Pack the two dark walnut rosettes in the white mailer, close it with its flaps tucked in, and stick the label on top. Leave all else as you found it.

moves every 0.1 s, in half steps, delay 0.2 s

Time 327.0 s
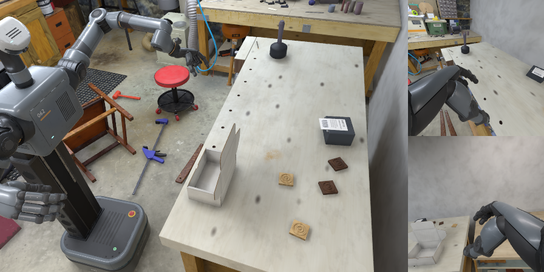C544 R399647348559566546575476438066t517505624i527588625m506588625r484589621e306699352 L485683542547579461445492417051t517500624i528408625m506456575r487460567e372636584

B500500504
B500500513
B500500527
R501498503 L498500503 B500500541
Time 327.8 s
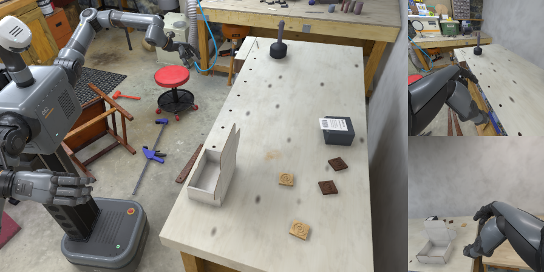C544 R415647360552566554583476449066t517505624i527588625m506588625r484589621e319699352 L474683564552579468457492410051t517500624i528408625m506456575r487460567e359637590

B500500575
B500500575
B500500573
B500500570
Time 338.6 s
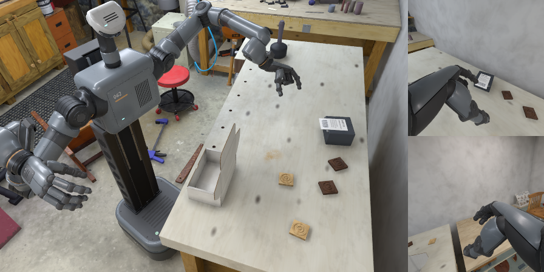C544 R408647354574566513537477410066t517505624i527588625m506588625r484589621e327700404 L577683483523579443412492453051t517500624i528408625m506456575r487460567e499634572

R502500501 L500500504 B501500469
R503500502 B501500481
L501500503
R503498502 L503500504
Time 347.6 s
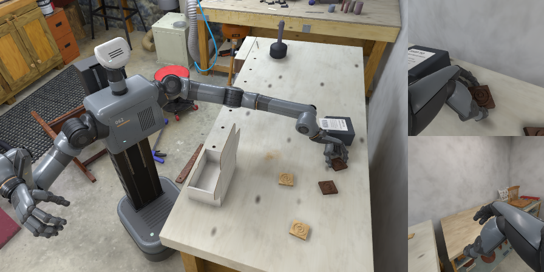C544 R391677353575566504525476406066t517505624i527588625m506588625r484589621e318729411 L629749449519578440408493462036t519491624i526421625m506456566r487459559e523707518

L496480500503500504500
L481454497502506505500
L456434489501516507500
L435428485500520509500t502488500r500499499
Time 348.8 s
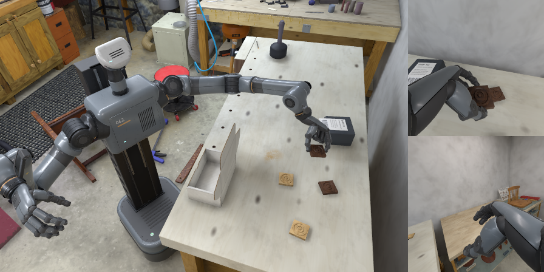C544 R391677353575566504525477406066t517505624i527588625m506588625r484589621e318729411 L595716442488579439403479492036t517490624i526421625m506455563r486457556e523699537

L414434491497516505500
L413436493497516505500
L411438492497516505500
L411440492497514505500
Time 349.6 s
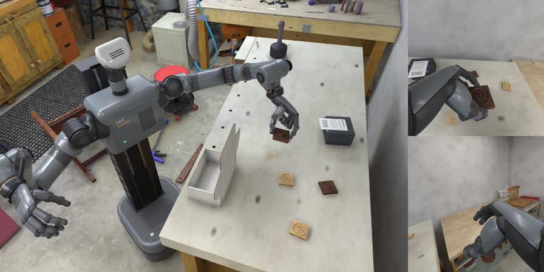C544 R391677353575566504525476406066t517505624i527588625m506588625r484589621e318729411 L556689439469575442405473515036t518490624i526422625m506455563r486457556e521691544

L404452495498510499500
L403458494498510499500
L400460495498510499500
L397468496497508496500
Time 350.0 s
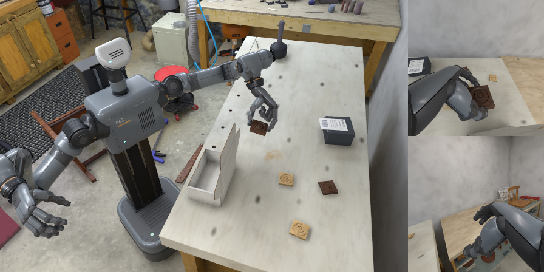C544 R391677353575566504525476406066t517505624i527588625m506588625r484589621e318729411 L535678438465574443406473522036t518490624i526422625m506455563r486457556e521688544

L395478495498508495500
L395492492499506493500
L397510491500504491500
L406534489503502490500
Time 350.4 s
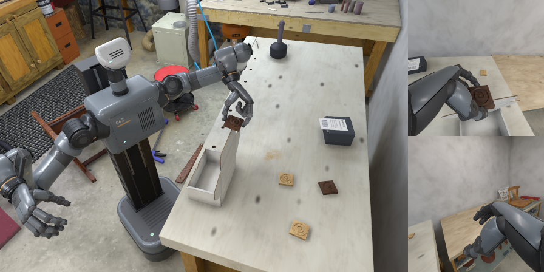C544 R391677353575566504525476406066t517505624i527588625m506588625r484589621e318729411 L512672438465575444407477528036t518490624i526422625m506455563r486457556e521684541

L422560484507500488500t503488500i499511499
L443582482507498488500
L465596481507498488500
L485602482509498489500e506528476
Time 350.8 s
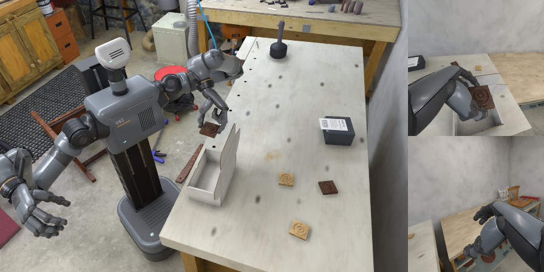C544 R391677353575566504525476406066t517505624i527588625m506588625r484589621e318729411 L493682435472580446405485528036t518490624i526421625m506455563r486457556e523683535

L496604482509498491500
L505604482509496491500
L512604482509496491500
L516592484507496492500
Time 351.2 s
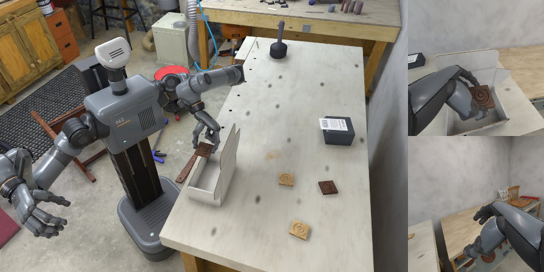C544 R391677353575566504525476406066t517505624i527588625m506588625r484589621e318729411 L490705431479585451404491525036t519490624i526421625m506455563r486457556e524689531

L516576488506496494500
L511550492505498496500
hold
L500502500
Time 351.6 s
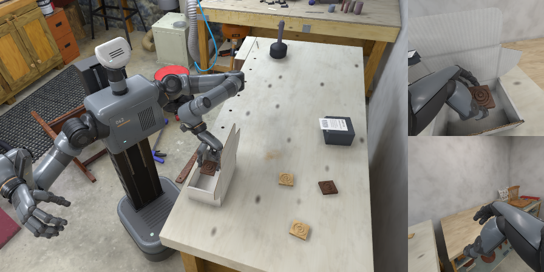C544 R391677353575566504525477406066t517505624i527588625m506588625r484589621e318729411 L494724428485588455403494522036t519490624i526421625m506455563r486457556e524695529

hold
hold
L496524491503500499500
L493548480505500498500
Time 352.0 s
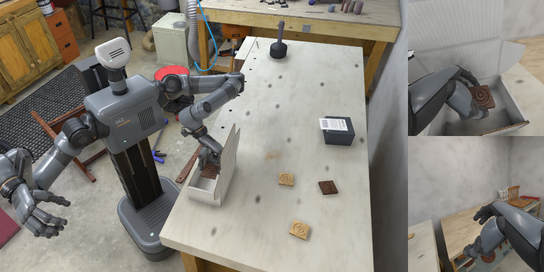C544 R391677353575566504525476406066t517505624i527588625m506588625r484589621e318729411 L494725428485588456403495522036t519490624i526421625m506455563r486457556e524695529

L491558475505500498500
L491560475505498498500
L491552479505498498500
L493540484504500497500
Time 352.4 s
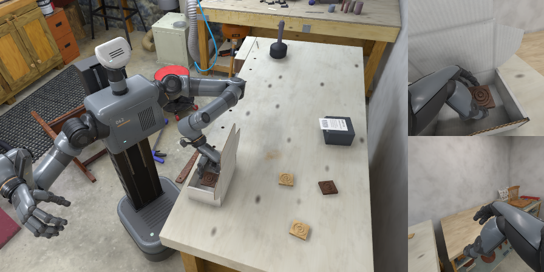C544 R391677353575566504525477406066t517505624i527588625m506588625r484589621e318729411 L492737423486590459402495521036t519490624i526421625m506455563r486457556e524701521

L495530488
L498526492
L497524494502500501500t501488499
L498522495
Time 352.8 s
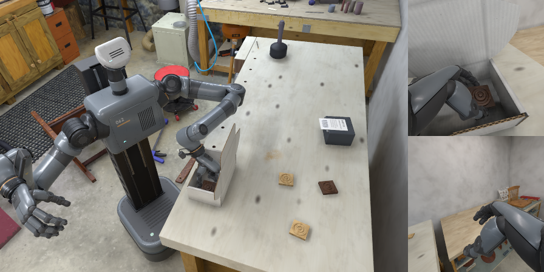C544 R391677353575566504525476406066t517505624i527588625m506588625r484589621e318729411 L491744420487591461402496521036t519490624i526421625m506455563r486457556e524704518

L499512497
hold
L498506499500500500500
hold
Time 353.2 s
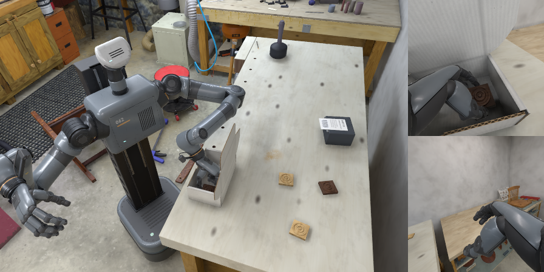C544 R391677353575566504525476406066t517505624i527588625m506588625r484589621e318729411 L490747419487591461402496521036t519490624i526421625m506455563r486457556e523706516

hold
hold
L501500498500500500500
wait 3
Lt501490499i499510498
Lt500495500i499505500
Lt500501500i500499500
hold
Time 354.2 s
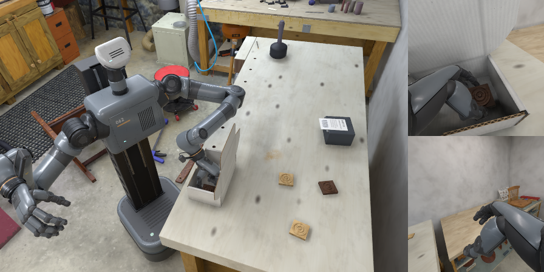C544 R391677353575566504525476406066t517505624i527588625m506588625r484589621e318729411 L491747419487591461402495521036t519490624i526421625m506455563r486457556e523706516

Lt500502500i500498500
Lt500502500i500498500
Lt500504500i500496500
Lt500505500i501492500m500501505r500502504
Lt499503500i501492500m500502507r500503506
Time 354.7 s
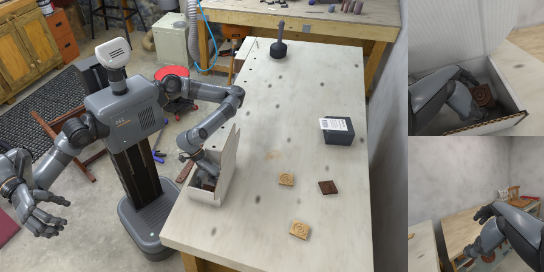C544 R391677353575566504525476406066t517505624i527588625m506588625r484589621e318729411 L490747419487591461402496521040t519493624i527418625m506455563r486457556e523706516

Lt499500500m500501508r500502508
Li500500499m500500506
Lt499499500i500502500m500500505r500500505
Lt499499500
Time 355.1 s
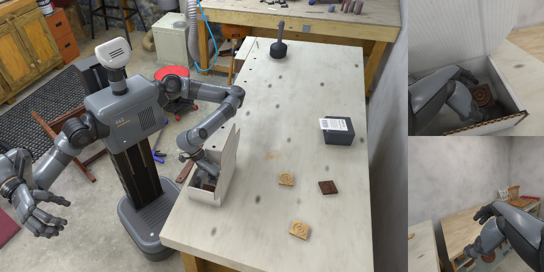C544 R391677353575566504525476406066t517505624i527588625m506588625r484589621e318729411 L490747419487591461402496521046t518496624i527410625m506456571r487460563e523706516

L501484507
L503460515t499502500i500498500
L507432524t499504500i500496500
L508412534t500504500
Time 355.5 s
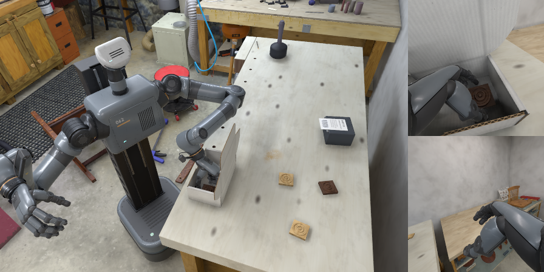C544 R391677353575566504525477406066t517505624i527588625m506588625r484589621e318729411 L491745420487591461402495521044t517495624i527412625m506457575r487460566e524704518

L505402541500502500500
L496398544498504499500i500499500
L494398544496504500500
L494398544496504500500
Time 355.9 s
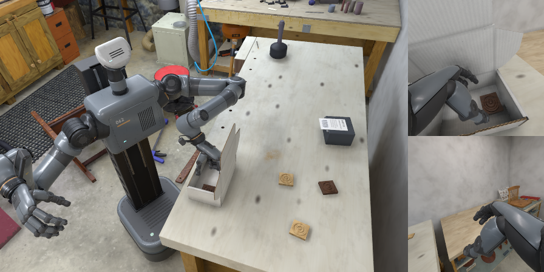C544 R391677353575566504525476406066t517505624i527588625m506588625r484589621e318729411 L492726428487591460403496522050t517499624i528409625m506456575r487460567e525693525

L498400545496504500500e492460544
L503400545495502502500
L511402547493502501500
L517402548493502501500
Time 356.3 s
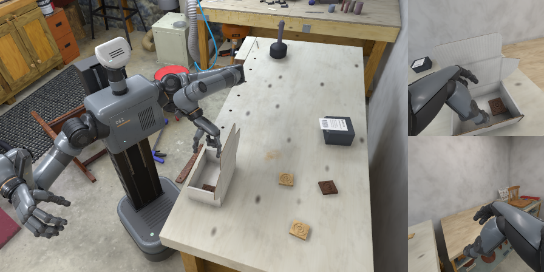C544 R391677353575566504525476406066t517505624i527588625m506588625r484589621e318729411 L491703437487589457403497525051t517499624i528408625m506456575r487460567e523683535

L528404548493500501500
L543410547490500501500e465482572
L561424543490498501500e476512555
L579442539489496503500e495548525
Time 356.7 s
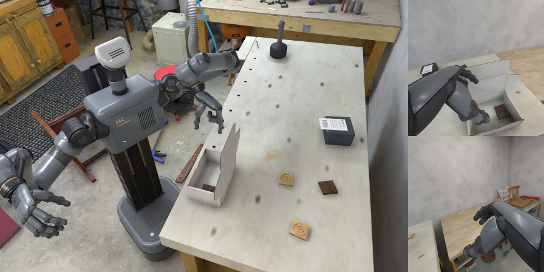C544 R391677353575566504525476406066t517505624i527588625m506588625r484589621e318729411 L496682447486587452403499525051t517499624i528408625m506456575r487460567e517676551

L595466530487492502500
L607492518487490502500
L608512507490488501500
L607528500492488502500
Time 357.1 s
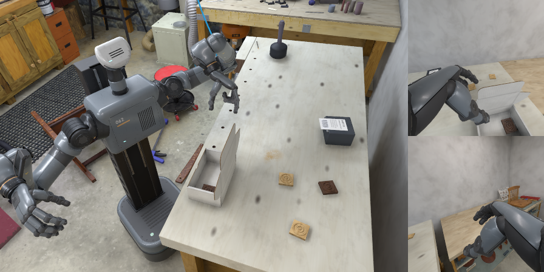C544 R391677353575566504525476406066t517505624i527588625m506588625r484589621e318729411 L511671454486582445403499523051t517499624i528408625m506456575r487460567e516685554

L602540493494488503500
L599550486495488502500
L597556483495488502500
L593560481495488502500e499534493
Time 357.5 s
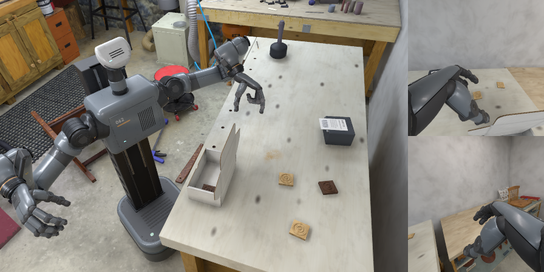C544 R391677353575566504525476406066t517505624i527588625m506588625r484589621e318729411 L537677454489578439401497514051t517499624i528408625m506456575r487460567e516698555

L590562477495488502500e503534483
L588566473497488501500
L585568470497488501500
L582568468497488501500
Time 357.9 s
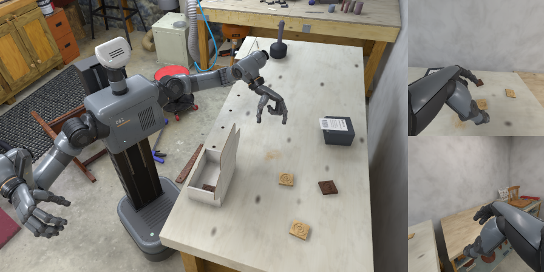C544 R391677353575566504525476406066t517505624i527588625m506588625r484589621e318729411 L558690450492576435400495506051t517499624i528408625m506456575r487460567e516705553

L580570467497488501500
L577570465499490502500e511528456
L574572461500490500500e511530447
L574574457500488500500
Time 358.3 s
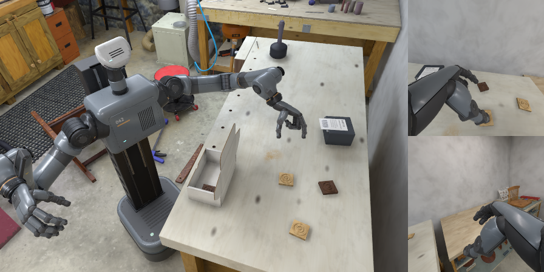C544 R391677353575566504525476406066t517505624i527588625m506588625r484589621e318729411 L574703444496575434400494499051t517499624i528408625m506456575r487460567e518708548

L573574456502488501500
L569574454503490499500
L567572450504490500500
L563572448504488500500
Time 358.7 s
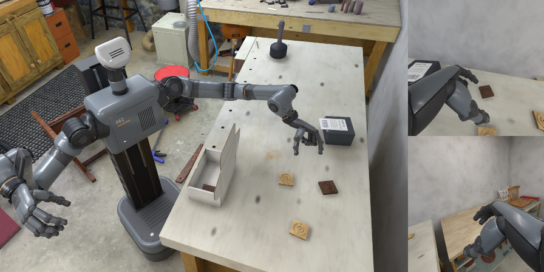C544 R391677353575566504525476406066t517505624i527588625m506588625r484589621e318729411 L593721435500576435401492490051t517499624i528408625m506456575r487460567e520713532

L553564449505490498500
L543552455505492498500
L526530469
L507510483
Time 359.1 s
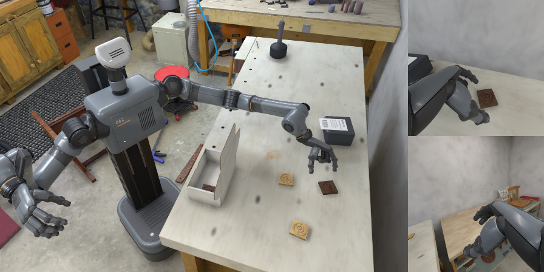C544 R391677353575566504525476406066t517505624i527588625m506588625r484589621e318729411 L606736426504578438402491483051t517499624i528408625m506456575r487460567e521713516

hold
hold
hold
hold
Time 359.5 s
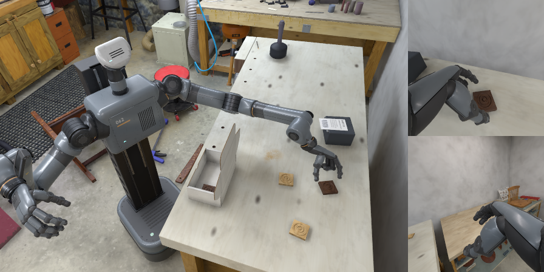C544 R391677353575566504525476406066t517505624i527588625m506588625r484589621e318729411 L608739423505579438402492481051t517499624i528408625m506456575r487460567e521712513

hold
hold
L501498498
hold
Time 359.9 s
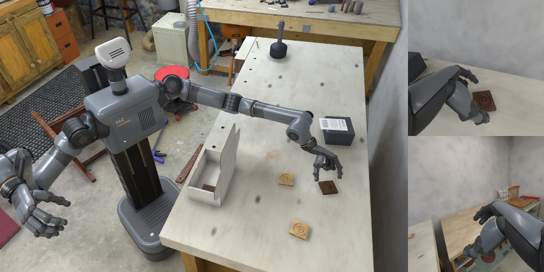C544 R391677353575566504525476406066t517505624i527588625m506588625r484589621e318729411 L608739423505579438402492481051t517499624i528408625m506456575r487460567e521712513

hold
hold
L500518496
L501536489
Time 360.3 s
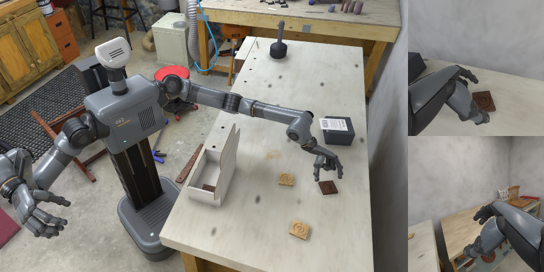C544 R391677353575566504525476406066t517505624i527588625m506588625r484589621e318729411 L609739423505579438402492481051t517499624i528408625m506456575r487460567e521712513

L502544488502500501500e493514480
L502540488
L500532491
L499522497
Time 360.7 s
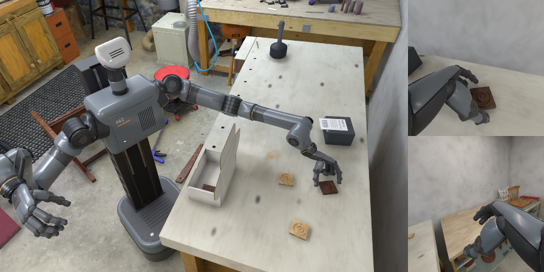C544 R391677353575566504525477406066t517505624i527588625m506588625r484589621e318729411 L609747420505579439402492482051t517499624i528408625m506456575r487460567e520715509

L499516502
hold
hold
Lt500498500i500503500
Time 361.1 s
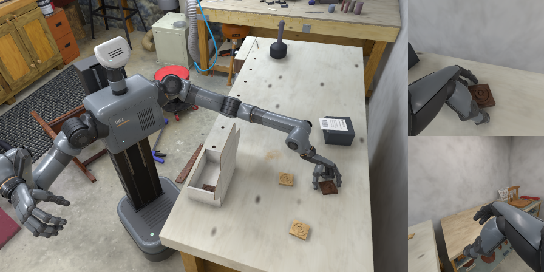C544 R391677353575566504525476406066t517505624i527588625m506588625r484589621e318729411 L609749420506578438402493482051t517500624i528408625m506456575r487460567e520715509

Lt499493500i499508500
Lt500489500i499512500
L500514500t499489500i499513500
Lt499489500i499513500
Lt499500500i500501500
Lt499496500i500504500m500500499r500500499
